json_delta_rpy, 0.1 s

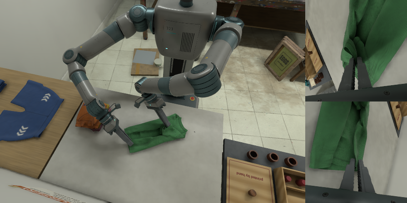R 665 -143 29, 31 70 -64, 62 36 69, 9. L 514 26 40, 38 60 -70, -33 -62 -71, 7. Base. Camera 882 56 875, -50 -15 -85, -25 97 -2

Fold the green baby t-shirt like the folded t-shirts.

{"right": {"position": {"x": -0.2, "y": 0.4, "z": 0.1}, "grip": 0.12}, "left": {"position": {"x": 0.4, "y": 0.4, "z": 0.9}, "grip": 0.09}}
